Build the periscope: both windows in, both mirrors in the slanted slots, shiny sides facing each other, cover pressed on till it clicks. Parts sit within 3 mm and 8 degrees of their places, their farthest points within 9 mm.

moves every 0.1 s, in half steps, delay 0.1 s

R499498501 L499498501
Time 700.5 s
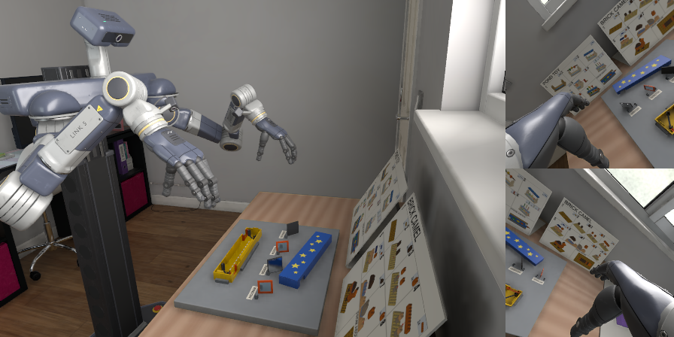C518 R466566413500600500590500457096t515488623i521606624m504606625r487607622l472604602e383562408 L516584533500600500410500543096t515512623i521394624m504394625r487393622l472396602e475580605

R499494501 L499494501
R499482501e501482501 L499482501e501482499
R499464501e500466500 L497466500e500466500
R496452501e503456500 L497452500e501456499
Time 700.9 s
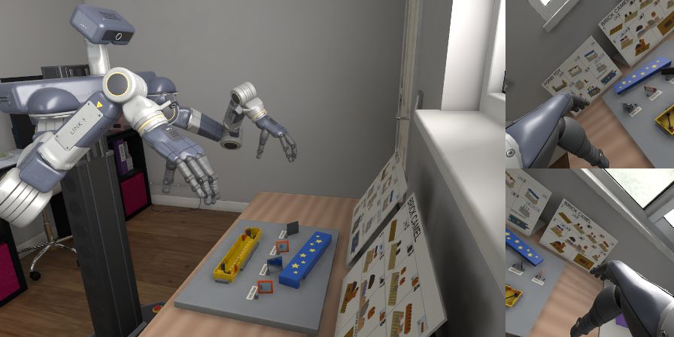C518 R467563413500600500590500457096t515488623i521606624m504606625r487607622l472604602e383560408 L517581533500600500410500543096t515512623i521394624m504394625r487393622l472396602e476578605

R496446501e506452500 L497446503e504452496
R499452501e503454500 L499452501e503454497
R499458501e501458501 L499458501e501458499
R499458501e501460501 L499458501e501460499
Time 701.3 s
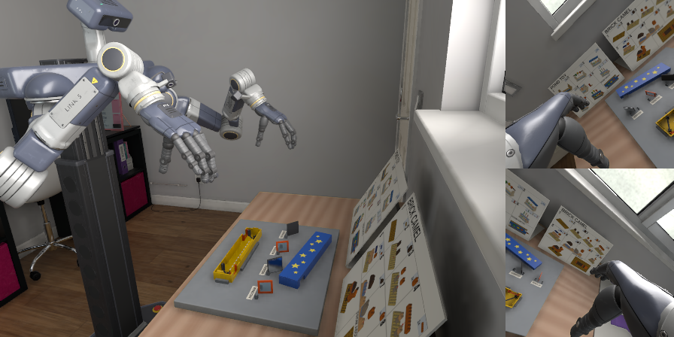C518 R466552413500600500590500457096t515488623i521606624m504606625r487607622l472604602e384550407 L516570533500600500410500543096t515512623i521394624m504394625r487393622l472396602e476568605

R499462501e500464500 L497464500e497462500
R499478501e497474503 L497478500e494474503
hold
hold
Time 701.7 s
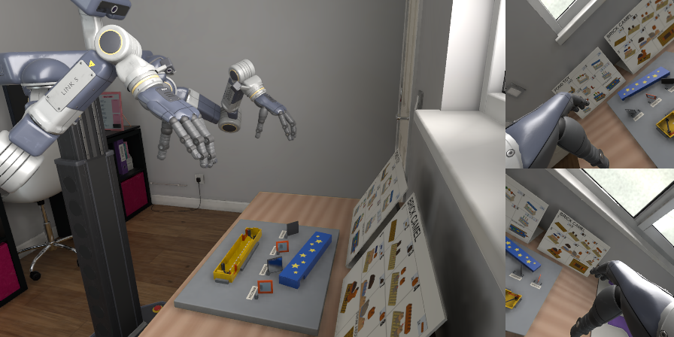C518 R467545413500600500590500457096t515488623i521606624m504606625r487607622l472604602e383542408 L516564533500600500410500543096t515512623i521394624m504394625r487393622l472396602e475560605

R497498500
hold
hold
R497498503 B502503501
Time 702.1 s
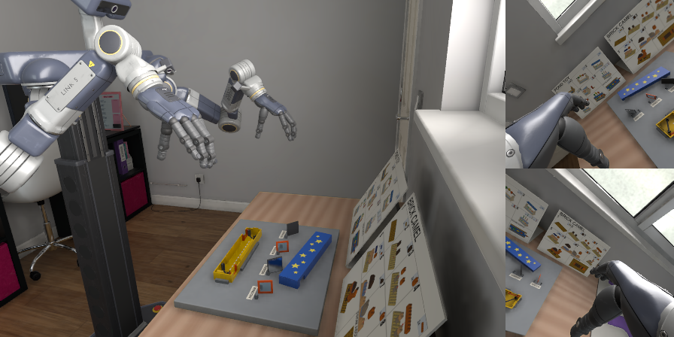C518 R467546413500600500590500457096t515488623i521606624m504606625r487607622l472604602e383542408 L517564533500600500410500543096t515512623i521394624m504394625r487393622l472396602e475560605

B507512506
B515525513
B522536519
B527543523
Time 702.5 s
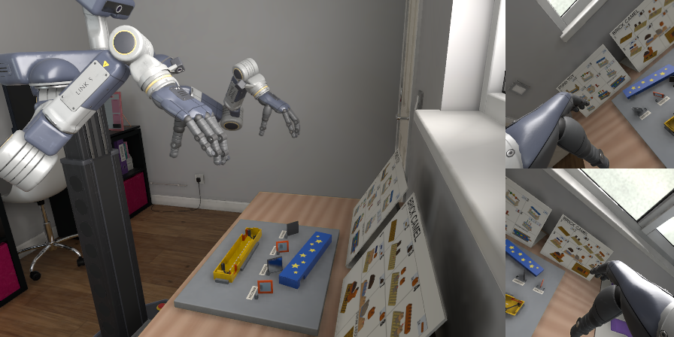C518 R479546421500600501592500460096t515488623i521606624m504606625r487607622l472604602e398542414 L525564544500600501408500540096t515512623i521394624m504394625r487393622l472396602e482560615

B528546524
B526543522
B521535518
B514523512
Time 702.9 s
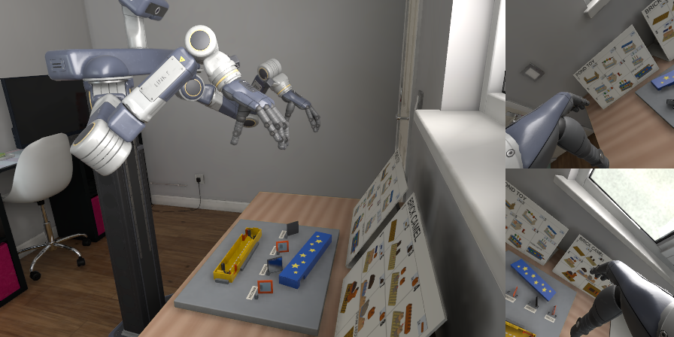C518 R507546443499600500594501466096t515488623i521606624m504606625r487607622l472604602e424542428 L545565568499600500406499534096t515512623i521394624m504394625r487393622l472396602e495560634

B506509505
hold
hold
hold
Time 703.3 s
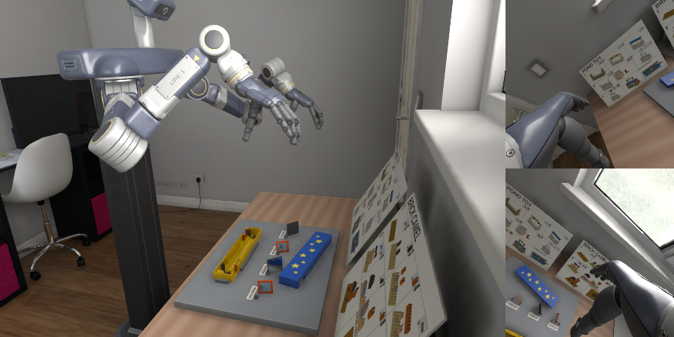C518 R508546444500600500594500467096t515488623i521606624m504606625r487607622l472604602e426542430 L545564569500600500406500533096t515512623i521394624m504394625r487393622l472396602e497560636

hold
hold
hold
hold
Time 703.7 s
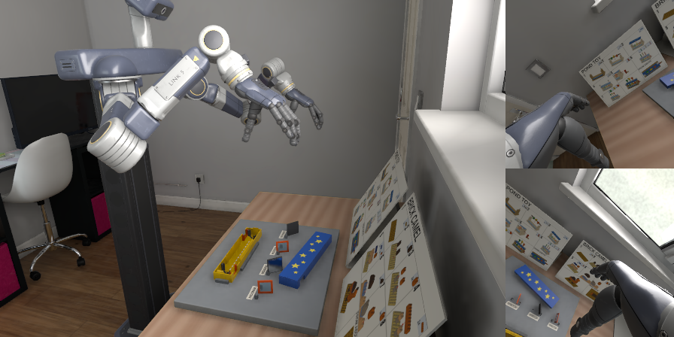C518 R510546445500600500594500467096t515488623i521606624m504606625r487607622l472604602e427542430 L546564570500600500406500533096t515512623i521394624m504394625r487393622l472396602e497560636

hold
hold
hold
Rr500499500
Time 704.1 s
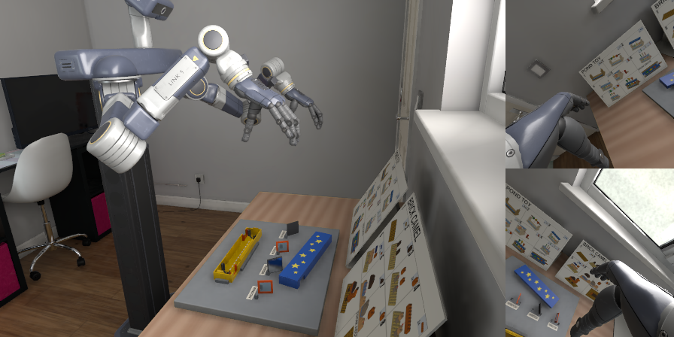C518 R509546444500600500594500467096t515488623i521606624m504606625r487607622l472604602e427542430 L545564570500600500406500533096t515512623i521394624m504394625r487393622l472396602e497560636

Ri501500500m501500500r500482501l500495503
Ri502500500r501452490l503467506
Ri502500500m502500500r502439461l507440489
Rr502459450l507445459
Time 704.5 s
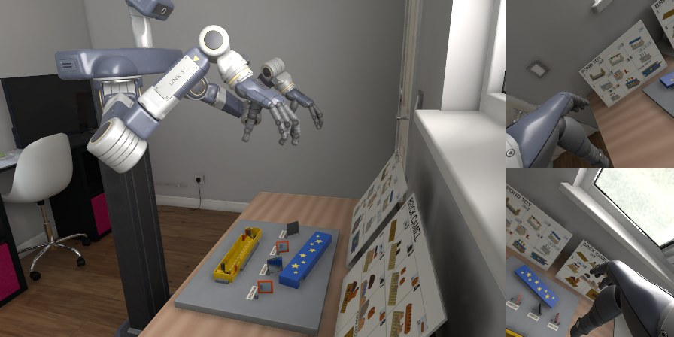C518 R509546445500600500594500467096t515488623i523605624m505606625r488568617l474580609e427542430 L546564570500600500406500533096t515512623i521394624m504394625r487393622l472396602e497560636

Rr501485464l502473455
Rr501498482l501496474
Rl500501491
R499500501t500503501i500494501m500497500r500500495l501501496
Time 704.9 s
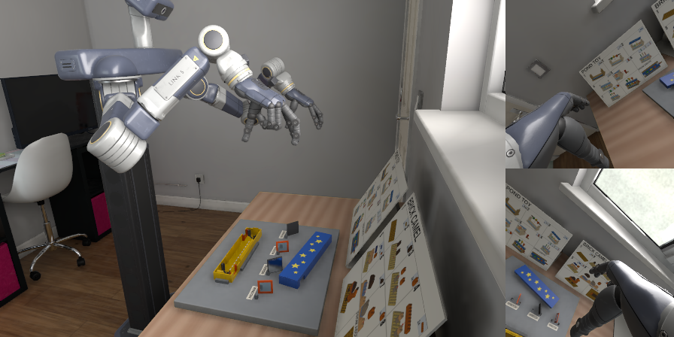C518 R509546445500600500594500467096t515488623i523606624m506606625r490540569l478538563e427542430 L546564570500600500406500533096t515512623i521394624m504394625r487393622l472396602e497560636

R497508500500506500500t500511501i500485501m500488500
R494516497500512500500t500512501i500486501m500488500
R493526493497520500500t500512500i501489500m500488500
R493536490497526500500t500511500i501489500m500488500
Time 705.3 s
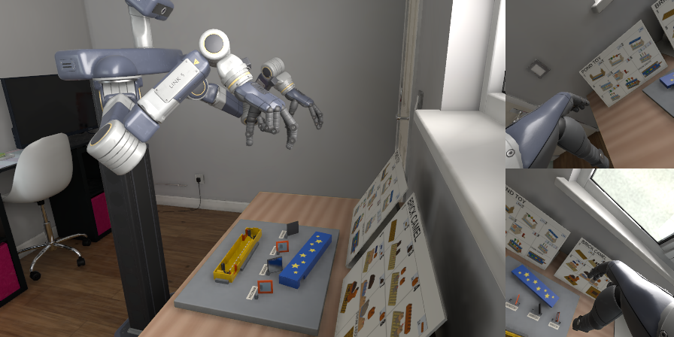C518 R509548444500600500592500461078t515499624i523591626m506595625r490540566l479539560e427543430 L546564570500600500406500533096t515512623i521394624m504394625r487393622l472396602e497560636

R493544490499532499500t500513500i500490500m500488500
R491550489499536499500t500513500i500489500m500488500
R490552487497536500500t500511500i500488500m500488500
R491554486497536500500t500510500i500487500m500488500e499520507
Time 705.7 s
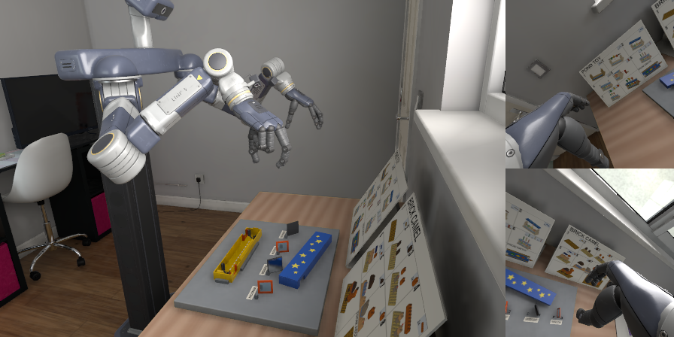C518 R507559441500600499579499439048t515515624i524577626m506579625r490540566l479539560e425549432 L546564570500600500406500533096t515512623i521394624m504394625r487393622l472396602e497560636

R493554487497536500500t500509500i500494500m500489500e500520508
R491556489497536500500t500509500i500496500m500495500e503526511
R491558489499536499500t500503500m500496500e504528513
R491558486497538497500m500499500e506528514
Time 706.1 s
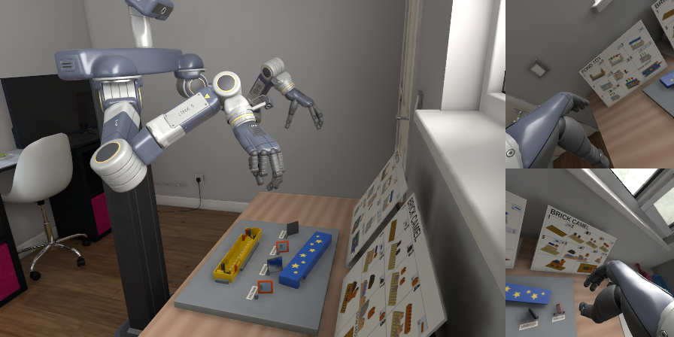C518 R506572438500600497559498419027t515526625i524567626m506568625r490540566l479539560e425554434 L545564570500600500406500533096t515512623i521394624m504394625r487393622l472396602e497560636

R491560486496538499500t500504499i499497499m500496499l500500499e506528517
R491564489497536500500t500502500i500499500m500499500e507530518
R491570489499536499500e507534521
R490574487497536497500e506536523
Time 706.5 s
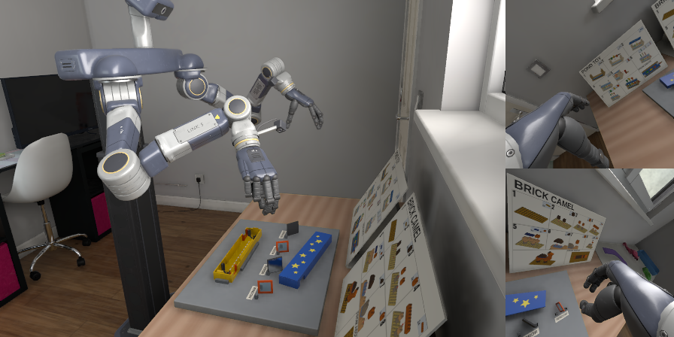C518 R504588435500600495530496405022t515528624i524565626m506565625r490540566l479539559e426563438 L545564570500600500406500533096t515512623i521394624m504394625r487393622l472396602e497560636

R491582486497536497500e506536525
R493592487499536499500e507536530
R493596490499530499500e504536530
R493596493497524497500e503534528
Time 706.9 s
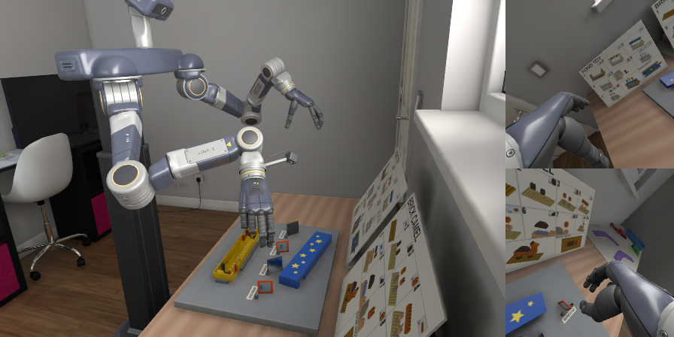C518 R503606432499600494506494400023t515527625i524565626m506565625r490540566l479539559e426569443 L546564570500600500406500533096t515512623i521394624m504394625r487393622l472396602e497560636

R493584496499516499500e501528524
R496568499499508499500e500520520
R499550499499504499500
R497534500
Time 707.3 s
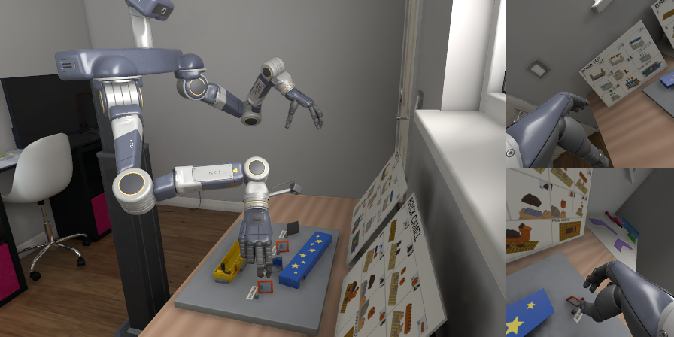C518 R503623431500600493496493400023t515527625i524565626m506565625r490540566l479539559e426576448 L546564570500600500406500533096t515512623i521394624m504394625r487393622l472396602e497560636

R497516500
hold
hold
R499498501
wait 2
R497496503
hold
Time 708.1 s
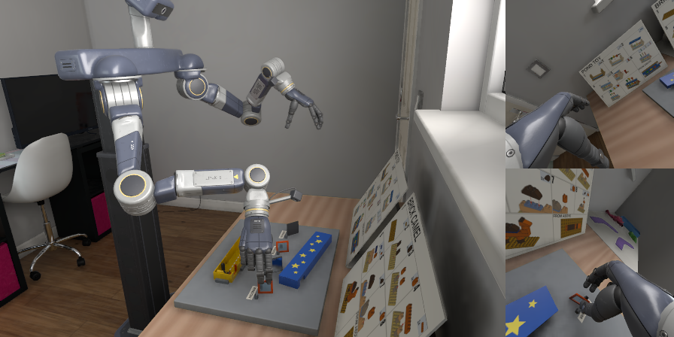C518 R502627431500600493495493400023t515527625i524565626m506565625r490540566l479539559e426577450 L546564570500600500406500533096t515512623i521394624m504394625r487393622l472396602e497560636

hold
hold
R500516500t500505500i500494500m500495500
R500530500
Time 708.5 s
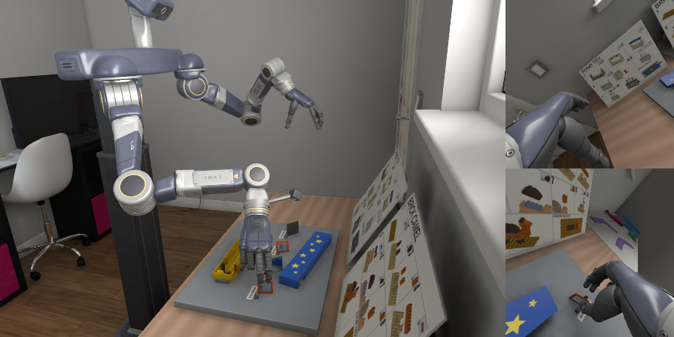C518 R502627431500600493495493400022t515528625i524565626m506565625r490540566l479539559e426577450 L546564570500600500406500533096t515512623i521394624m504394625r487393622l472396602e497560636

R499526501t500505500i500493500m500495500
R497514500500500500500t500505500i500493500m500495500
R497506500t500505500i500493500m500495500
Rt500505500i500493499m500494500
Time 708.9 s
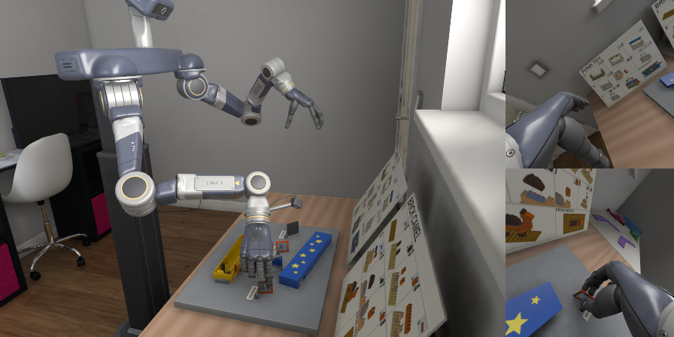C518 R503632431500600493496493400006t515535625i524555626m506557626r490540566l479539559e426579451 L546564570500600500406500533096t515512623i521394624m504394625r487393622l472396602e497560636

Rt500505500m500494500
Rt500505500m500495500
Rt500503499m500499499
Rt501509496i498495498m500497497r500500498l500500499
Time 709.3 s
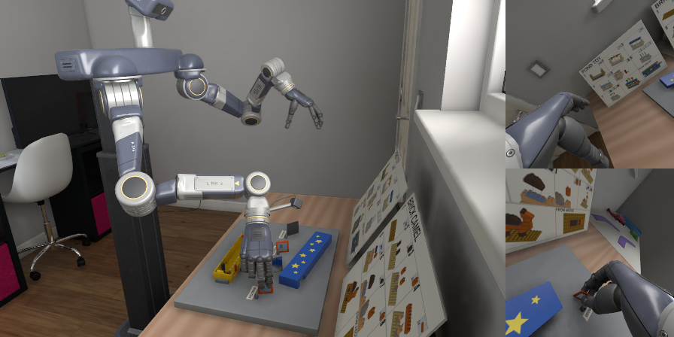C518 R502632431500600493496493400000t515538625i524552626m506553626r490540566l479539559e426579451 L546564570500600500406500533096t515512623i521394624m504394625r487393622l472396602e497560636

Rt501514494i497493497m500495496r500500497l501500497
Ri498492497m500494497r500500497
R499496501r500500497l501501497
R499484501r500500497
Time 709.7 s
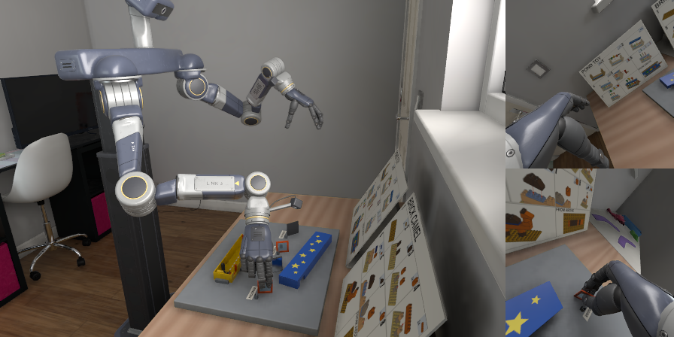C518 R502632431500600493496493400000t515539624i524551625m507553625r490540563l479540556e426579451 L546564570500600500406500533096t515512623i521394624m504394625r487393622l472396602e497560636

R497468503m499494497r500500497l500500498
R494456514500494500500r500501497l500500498e499488487
R492450531500486500500e491490486
R487456550500476500500t502513495r500501498l500501498e483498492
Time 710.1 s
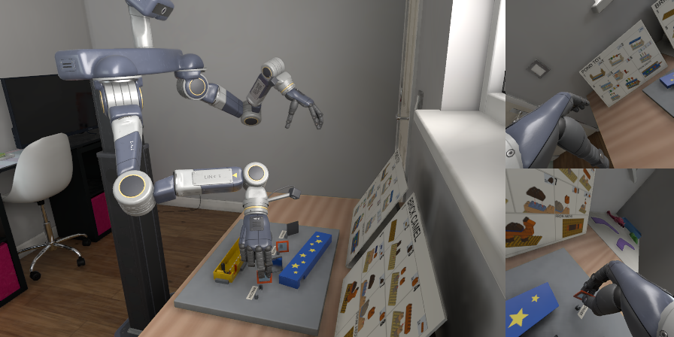C518 R502624433500600493499493400000t515539624i525550625m507553625r490540559l479540554e425577450 L546564570500600500406500533096t515512623i521394624m504394625r487393622l472396602e497560636

R486466562500468500500e476504496
R485476569500466500500e476506499
R485482569499466499500r500501499l500501499e477506500
R485486569499466499500e479504499
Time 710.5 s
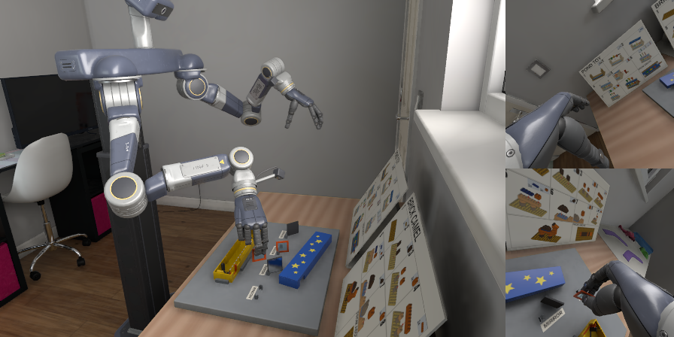C518 R499618447502600493523492403000t515539624i525550625m507553625r490541557l478541552e420578448 L545564570500600500406500533096t515512623i521394624m504394625r487393622l472396602e497560636

R485490569500466500500e482502499
R485492569501466499500r500501499e484500499
R485494569501464499500
R485496569500464500500
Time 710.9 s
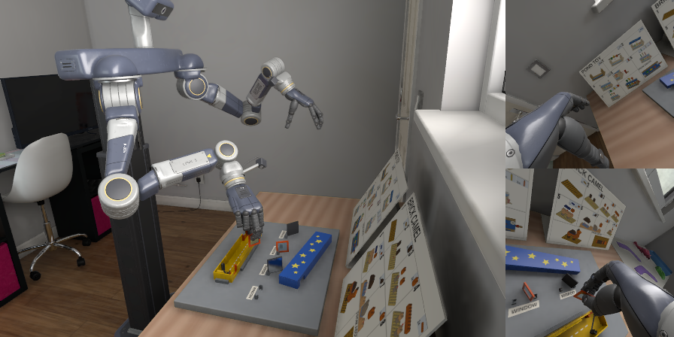C518 R497615463505600493547492412000t515539624i525550625m507553625r490542556l478542551e415578448 L546564570500600500406500533096t515512623i521394624m504394625r487393622l472396602e497560636

R485498569500466500500
R485500569500466500500e500494494
R485502569500464500500e503492492
R483504568500464500500e506494494
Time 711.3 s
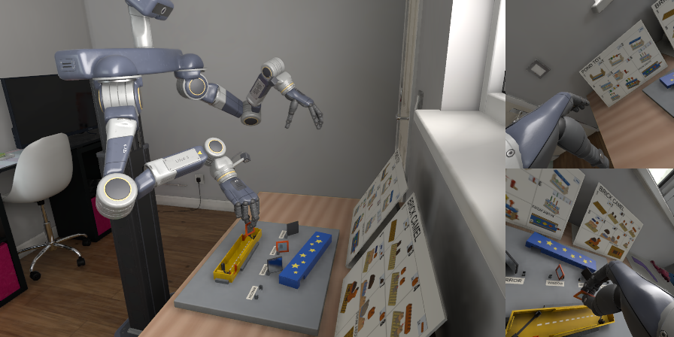C518 R494615478507600494569491429000t515539624i525550625m507553625r490542556l478542551e414578448 L546564570500600500406500533096t515512623i521394624m504394625r487393622l472396602e497560636

R485506567500466500500e508494494
R485510567499468499500e511494497
R485514564499468499500
R487520555500472500500
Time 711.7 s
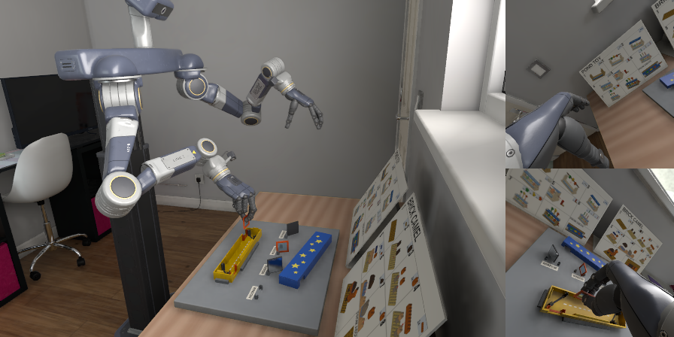C518 R491617493509600495586490449000t515539624i525550625m507553625r490542556l478542551e416576446 L546564570500600500406500533096t515512623i521394624m504394625r487393622l472396602e497560636

R490526541501480501500
R494526523501490499500
R497522508
R497514500
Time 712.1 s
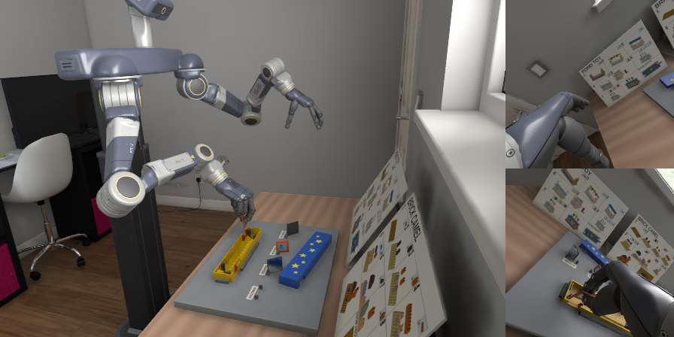C518 R489623501509599497591490460000t515539624i525550625m507553625r490542556l478542551e417577447 L546564570500600500406500533096t515512623i521394624m504394625r487393622l472396602e497560636

hold
hold
hold
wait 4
R499504499503504503500
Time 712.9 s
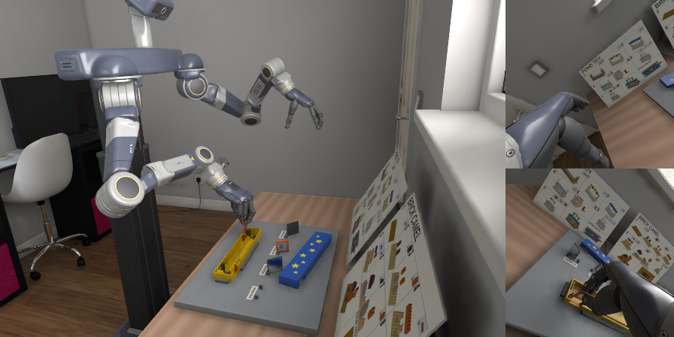C518 R489624501510599497591490460000t515539624i525550625m507553625r490542556l478542551e417577447 L546564570500600500406500533096t515512623i521394624m504394625r487393622l472396602e497560636

R499510499506506503500
R499514499t503513496i497493497r499501500
R497514500
R497516500
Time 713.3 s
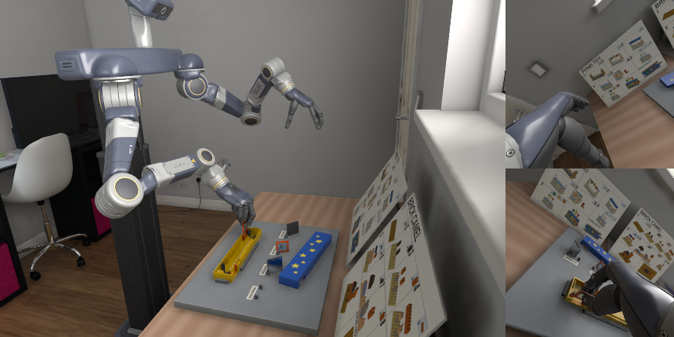C518 R489626501508600499590492458000t516539624i524550625m507552625r490543556l478542551e416578448 L546564570500600500406500533096t515512623i521394624m504394625r487393622l472396602e497560636

R499518501
R500518500
R499514499
R497508500
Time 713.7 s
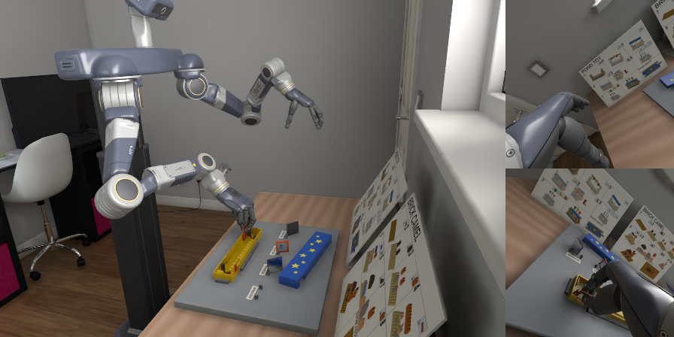C518 R489630501508600499590492458000t516539624i524550625m507552625r489543556l478542551e415578448 L546564570500600500406500533096t515512623i521394624m504394625r487393622l472396602e497560636

hold
hold
R499500499t502510497i498494498m499496499
R499498499t501503499i499498499m500499499
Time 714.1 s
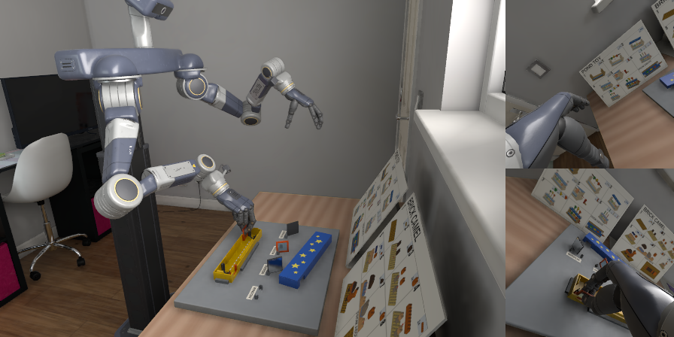C518 R489631501508600499590492458000t516539624i524551625m507552625r489543556l478542551e415578448 L545564570500600500406500533096t515512623i521394624m504394625r487393622l472396602e497560636

Rt500499500i500501500m500501500
Rt500498500i500502500m500502500
R497490500t500497500i500503500m500503500
R499480499500502500500t500496500i500505500m500504500
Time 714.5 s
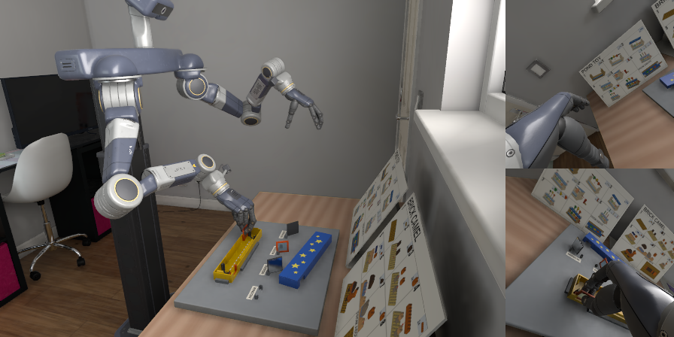C518 R489631501508600499590492458001t515537624i523553626m506554625r489543556l478542551e415578448 L546564570500600500406500533096t515512623i521394624m504394625r487393622l472396602e497560636

R503466497500506500500t500490500i500511500m500511500r500498503l501498503e510500501
R508460494500510500500t500493500i500511500r500499503l500499503e514504506
R517464486500518500500t500495500r500498506l500499504
R524474479500528500500r500500504l500500503
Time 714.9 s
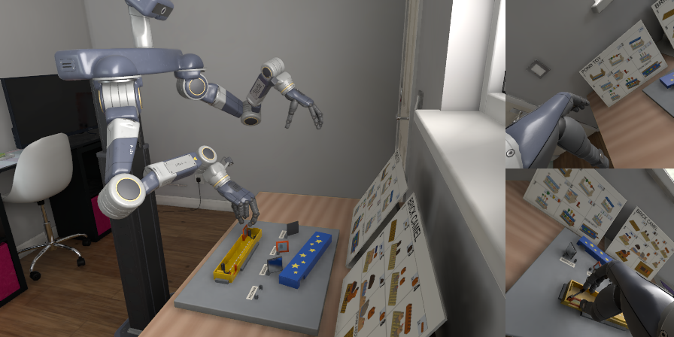C518 R492622499508600498586492450021t515528624i523565625m506565625r490541560l478541555e417579450 L546564570500600500406500533096t515512623i521394624m504394625r487393622l472396602e497560636

R528482474500532500500r500500504l501500503
R528488474500534500500r500500502
R530492473500534500500r500500502
R531494474499534501500r500500502l500499501e540510528
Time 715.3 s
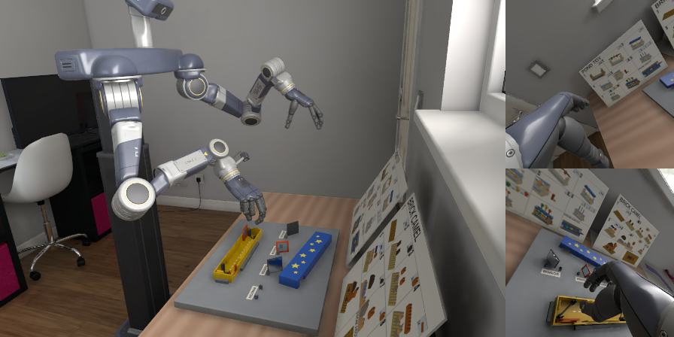C518 R498620494507600497573493432023t515528624i523565625m506566625r490541564l478540557e421584456 L546564570500600500406500533096t515512623i521394624m504394625r487393622l472396602e497560636

R530494473499536501500e544504524
R530496473500536500500r500499501e543500522
R530498473500534500500l501500501
R530500473499534501500
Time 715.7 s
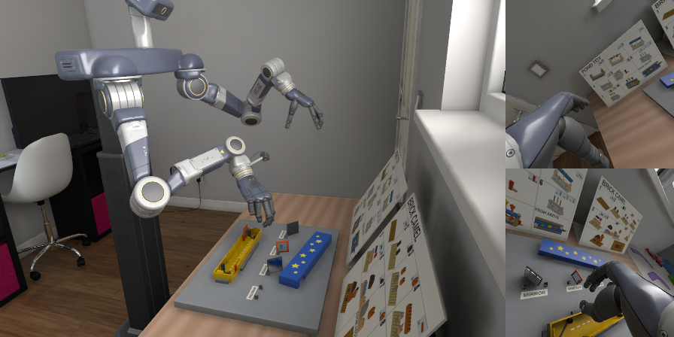C518 R505619488505600495552494415023t515528624i523565625m506566625r490541566l478539558e429585461 L546564570500600500406500533096t515512623i521394624m504394625r487393622l472396602e497560636

R530502473499534501500l501500501
R531504474499534499500
R531508474499532499500
R527510476500530500500
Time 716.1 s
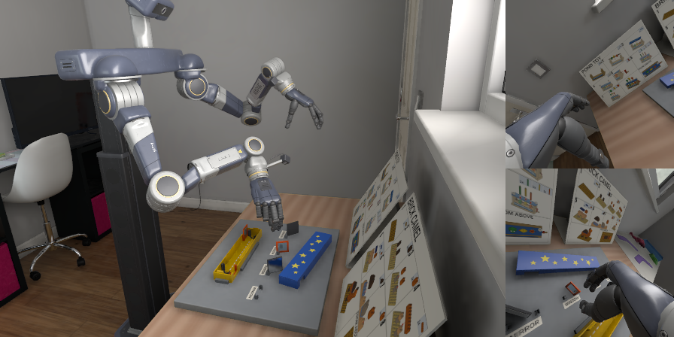C518 R513620481502600494525493403023t515528624i523565625m506566625r490540566l479539559e441583467 L546564570500600500406500533096t515512623i521394624m504394625r487393622l472396602e497560636

R521514479500526500500
R517518483500520500500
R510520490500512500500
R501522496
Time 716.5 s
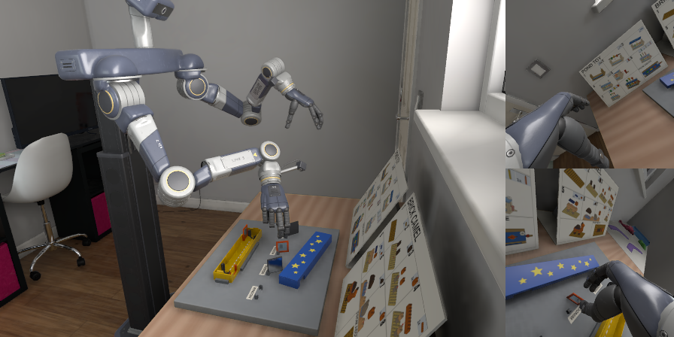C518 R517624477500600493509493401023t515528624i523565625m506566625r490540566l479539559e446581470 L546564570500600500406500533096t515512623i521394624m504394625r487393622l472396602e497560636

hold
R497504500499500499500
hold
hold
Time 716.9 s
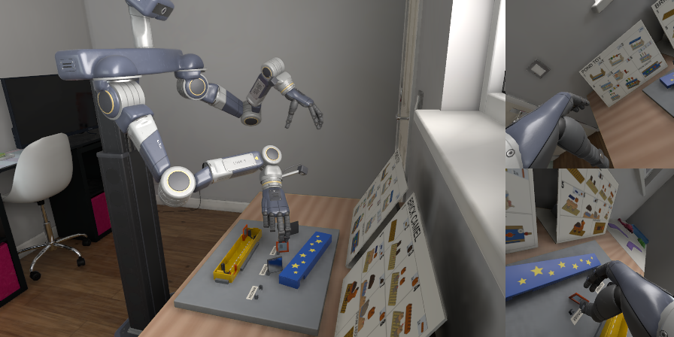C518 R517626477501600493509493401023t515528624i523565625m506566625r490540566l479539559e445582470 L546564570500600500406500533096t515512623i521394624m504394625r487393622l472396602e497560636

R499514499t500505500i500496500m500496500e504496499
R500528500i500495500m500495500
R499526499t500505500i500495500m500495500
R499516499t500505500i500495500m500495500
